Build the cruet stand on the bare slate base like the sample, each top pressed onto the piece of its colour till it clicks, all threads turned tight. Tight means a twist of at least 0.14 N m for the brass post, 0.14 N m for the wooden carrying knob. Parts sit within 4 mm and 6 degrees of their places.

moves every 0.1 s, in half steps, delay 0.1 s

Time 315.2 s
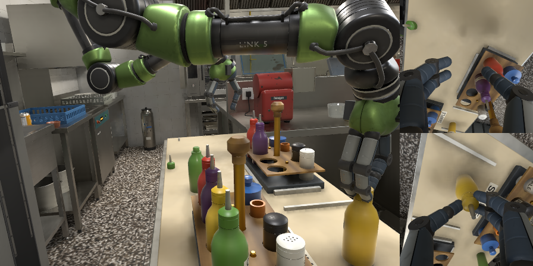C513 R560547352492600495417491444013t500488641i512519646m488517647e467480370 L518533479500600500592500538047t500533646i512469647m488469646e422505493

R491462505
R495474503
R498488502
hold
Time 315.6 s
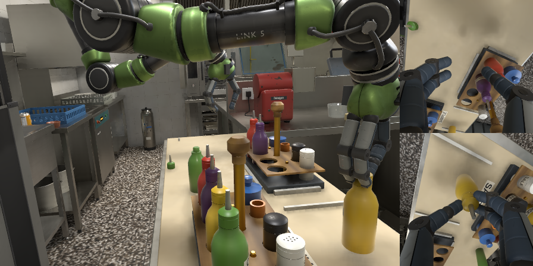C513 R560543353492600495417491444013t500488641i512519646m488517647e466480371 L517533480500600500592500538047t500533646i512469647m488469646e421505493

hold
hold
hold
hold
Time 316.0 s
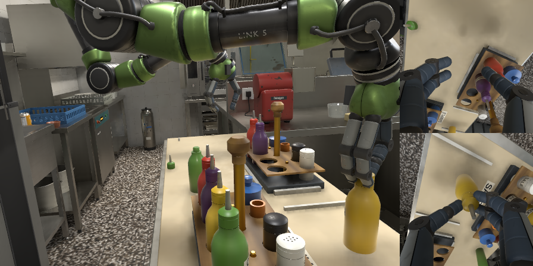C513 R560543352492600495417491444013t500488641i512519646m488517647e466480371 L518533479500600500592500538047t500533646i512469647m488469646e422505493

R495494505
R495494505
R497494506
hold
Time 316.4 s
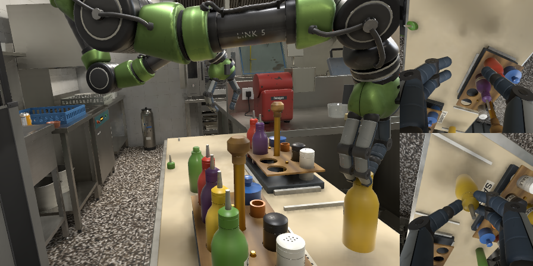C513 R560543353492600495417491444013t500488641i512519646m488517647e466480371 L518533479500600500592500538047t500533646i512469647m488469646e421505493

hold
hold
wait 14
R495478503
R494460509500496500500
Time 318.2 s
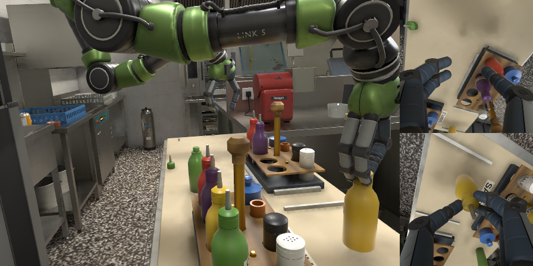C513 R560543353492600495417491444013t500488641i512519646m488517647e466480371 L517533479500600500592500538047t500533646i512469647m488469646e422505493

R491442531503488496500
R484434558505476495500
R477438589507462493500
R473446613508450491500
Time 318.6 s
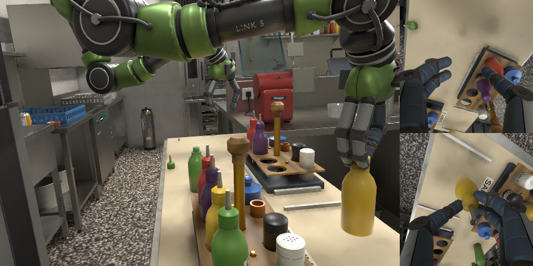C513 R559535358494600496422493438013t500488641i512519646m488517647e464484373 L517533479500600500592500538047t500533646i512469647m488469646e421505493

R471460627507444493500
R471468635505442495500
R469474637505440497500
R469478637504440499500
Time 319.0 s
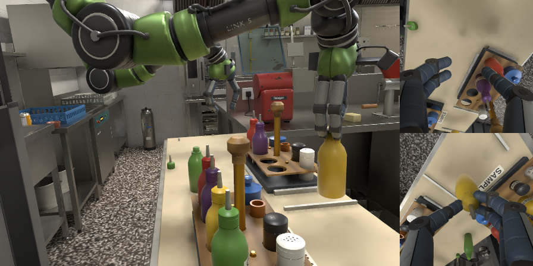C513 R555529377499600499443498418013t500488641i512519646m488517647e461488380 L517533479500600500592500538047t500533646i512469647m488469646e422505493

R469482637502440498500
R471482639500440500500
R471482639500440500500
R471482639498440500500
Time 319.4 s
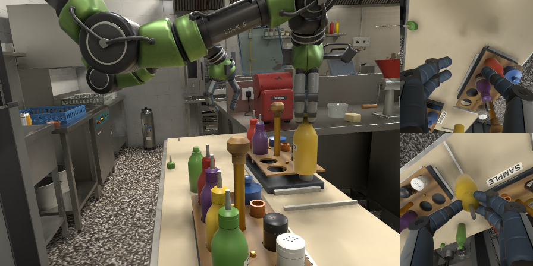C513 R550526399500600499473499404013t500488641i512519646m488517647e461489389 L517533479500600500592500538047t500533646i512469647m488469646e422505493

R471484639498440500500
R471488639496438499500
R472494639494440501500
R475502636490442500500
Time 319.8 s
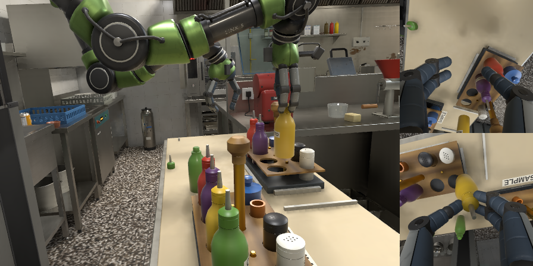C513 R546525421501600497506497400013t500488641i512519646m488517647e462487398 L517533480500600500592500538047t500533646i512469647m488469646e422505493

R481518623488450500500
R489532604488458498500
R492546572492472499500
R495550540
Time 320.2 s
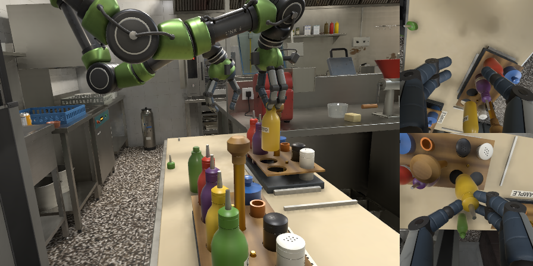C513 R544529441503600491534490406013t500488641i512519646m488517647e465483408 L517533480500600500592500538047t500533646i512469647m488469646e422505493

R495538515
hold
hold
hold
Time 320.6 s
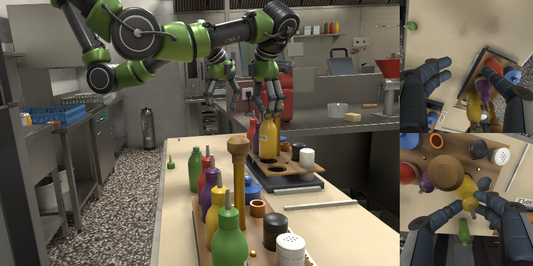C513 R544534443503599490536490407013t500488641i512519646m488517647e464483409 L517533480500600500593500538047t500533646i512469647m488469646e421505493

hold
hold
hold
R498498500
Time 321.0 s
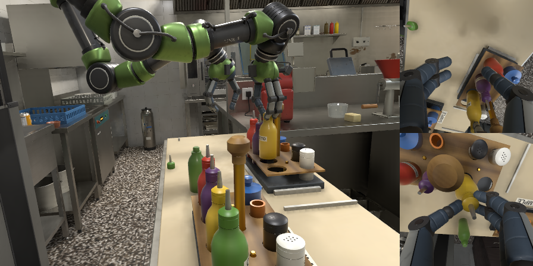C513 R544534443503599490536490407013t500488641i512519646m488517647e464483409 L517533480500600500592500538047t500533646i512469647m488469646e421505493

R498498498
R499498496
hold
hold
hold
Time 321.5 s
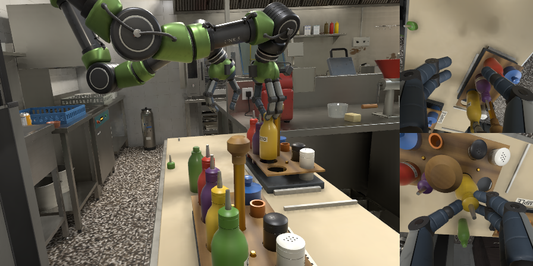C513 R544534442503599490536490407013t500488641i512519646m488517647e465483409 L517533480500600500592500538047t500533646i512469647m488469646e422505493

hold
R498506500
R498516498
R498524498
R498526498
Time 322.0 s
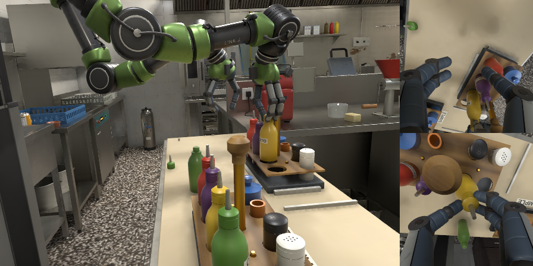C513 R544537442503599490536490407013t500488641i512519646m488517647e465483409 L517533480500600500592500538047t500533646i512469647m488469646e422505493

R498532500498500500500
R498538502
R498536502
R498530502
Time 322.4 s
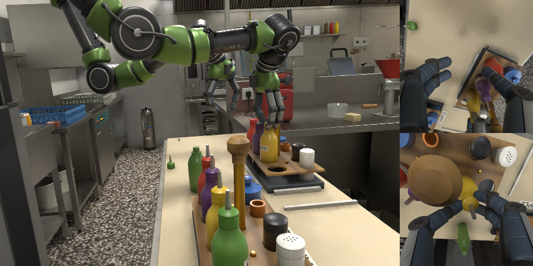C513 R544543442503599489536489407013t500488641i512519646m488517647e465482409 L517533480500600500592500538047t500533646i512469647m488469646e422505493

hold
R496508499500500500500
hold
hold
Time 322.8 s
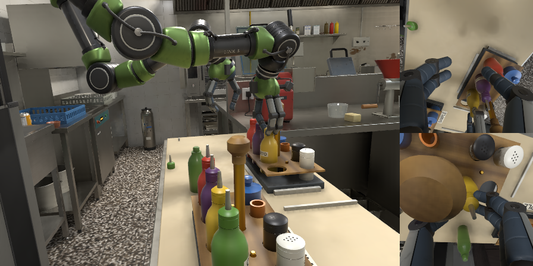C513 R544545442503599489536489407013t500488641i512519646m488517647e465482409 L517533480500600500592500538047t500533646i512469647m488469646e422505493

hold
Rt500525486i500474489m500474488
Rt500509496i500491497m500491497
Rt500499500i500501500m500501500
Rt500498500i500502500m500502500
Rt500497500i500503500m500503500
Rt500497500
Ri500502500m500502500
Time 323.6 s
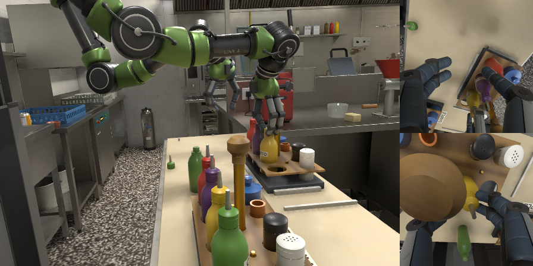C513 R544545442503599489536489407021t500484642i512523647m488521647e465482409 L517533480500600500592500538047t500533646i512469647m488469646e422505493

hold
R498496502t500497501i500503500m500505500 L498494502
R498482502t500493502m500505499 L495478505
R498466502t500492503 L492460513500496500500
R498444500t500493503 L482452535500490500500
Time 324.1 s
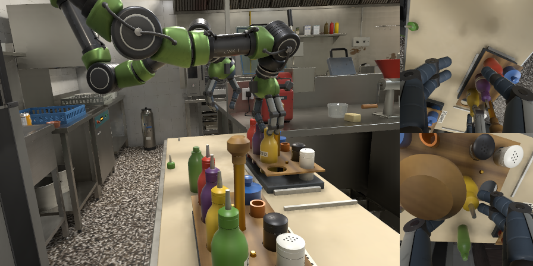C513 R544543442503599489536489408031t500478643i512526647m488526646e465482409 L517530480500600500592500538047t500533646i512469647m488469646e422505493

R496428499t500495502i500501500m500501500 L469458562500484500500
R492418501 L456472592500478500500
R481420505t500498500 L447488611500474500500
R455438515504500503500 L441502622500470500500
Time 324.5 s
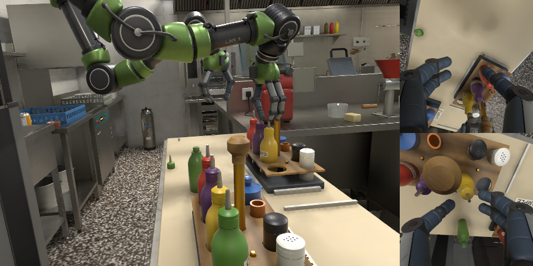C513 R544532442503599490536489407036t500473645i512527647m488527646e465483409 L512525492500600499588500548047t500533646i512469647m488469646e419507496

R427462526506500503500t500499500 L438512626502470500500
R401490536508500503500 L438518626502470500500
R385510546510500502500 L438520626502470500500
R378528548510500504500 L438520626502468500500
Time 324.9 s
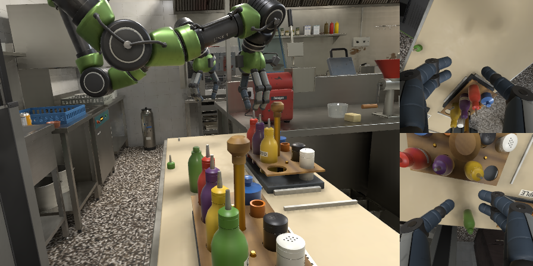C513 R531528447502600493536493407037t500472645i512527647m488527646e455491409 L503528512500600499579500561047t500533646i512469647m488469646e410509501

R376538552508500503500 L438520626502468500500
R376546552506500503500 L441520622502470500500
R376548552506500503500 L444520616500472500500
R376550552 L453516598500476500500
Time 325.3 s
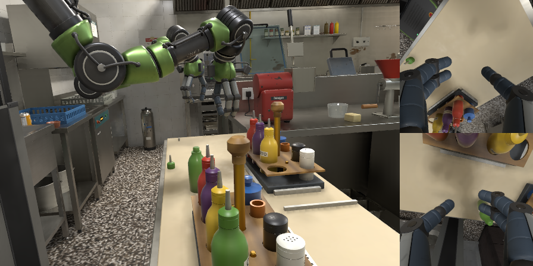C513 R511535456501600497536497407037t500472645i512527647m488527646e440500408 L493531532500600499568500574047t500533646i512469647m488469646e404510504

R376550552504500501500 L463512575502480500500
R378552552504500501500 L476506547
R378556550 L486504522502494500500
R380560549 L493500507
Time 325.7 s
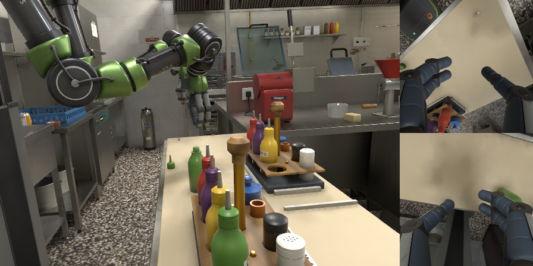C513 R492543465501600499537498407037t500472645i512527647m488527646e425506406 L489533542500600500561500579047t500533646i512469647m488469646e402510505

R385564547
R398574542502500500500
R413582536
R439582522
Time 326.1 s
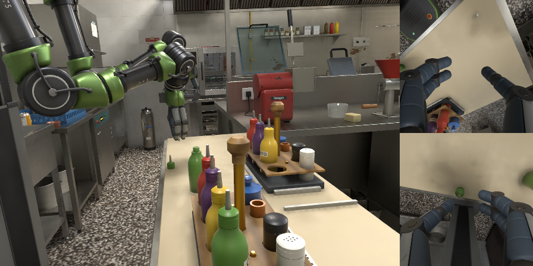C513 R474556472500600499537499407037t500472645i512527647m488527646e414509403 L489533542500600500561500579047t500533646i512469647m488469646e401510505

R465572512
R485548504
hold
hold
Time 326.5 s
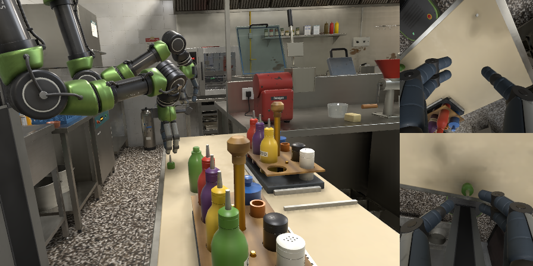C513 R472564473500600499537499407037t500472645i512527647m488527646e412510402 L489533542500600500561500579047t500533646i512469647m488469646e402510505

R498502498
hold
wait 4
L500498498
hold
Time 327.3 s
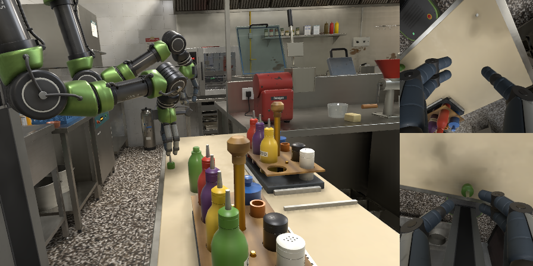C513 R472564473500600500537499407037t500472645i512527647m488527646e412510401 L489533542500600500561500579047t500533646i512469647m488469646e402510505

hold
hold
R500510498502500500500
R500524498t500504500i500496500m500496500
R501538496t500508498i500493498m500494499
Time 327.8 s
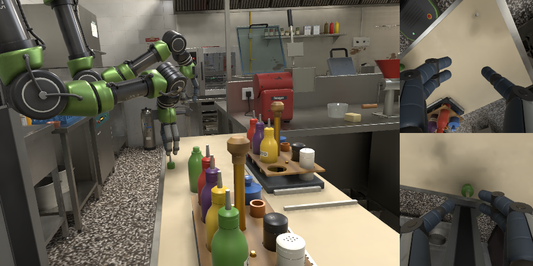C513 R472565473500600500537500407036t500473645i512526647m488526646e412510401 L489533542500600500561500579047t500533646i512469647m488469646e402510505

R500548498t500503500i500497500m500497500
R500550498t500509497i500492498m500493498
R498548498t500518494i500485496m500486496
R498534498t500498501i500501501m500501501
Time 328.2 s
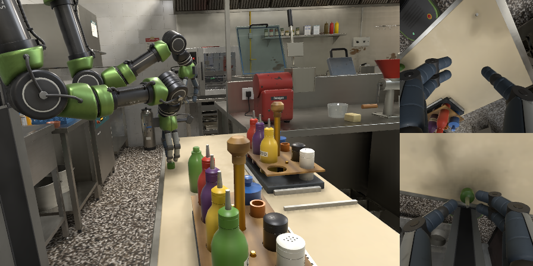C513 R472572473500600500537500407023t500480644i512520646m488521645e412510402 L489533542500600500561500579047t500533646i512469647m488469646e402510505

L496498497
Rt500487505i500510503m500508503
Rt500501501i500498500m500498500
Rt500507498i500493498m500494498
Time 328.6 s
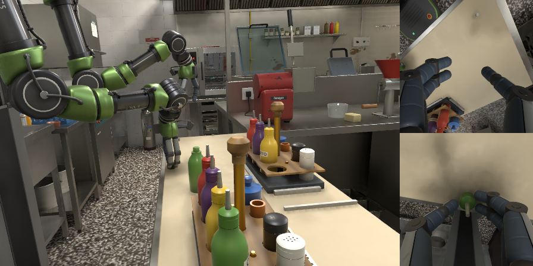C513 R472576473500600500537500407029t500477646i512522647m488522647e412510402 L489533542500600500561500579047t500533646i512469647m488469646e402510505

Rt500504500i500496500m500497500
Rt500504500i500496500m500496500
Rt500510497i500493498m500493498
Rt500525487i500480491m500481492
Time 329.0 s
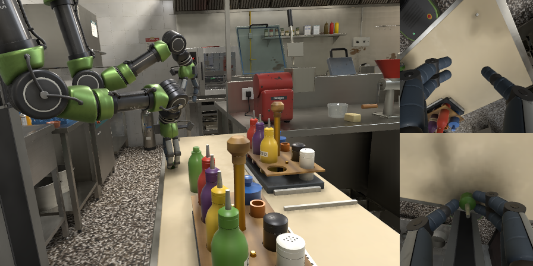C513 R472576473500600500537500407020t500481645i512518647m488518646e412510402 L489533542500600500561500579047t500533646i512469647m488469646e402510505

Rt500536476i500470484m500471485
Ri500470484m500470485
R498496500t500533479i500469484m500469484
R498484500m500468484
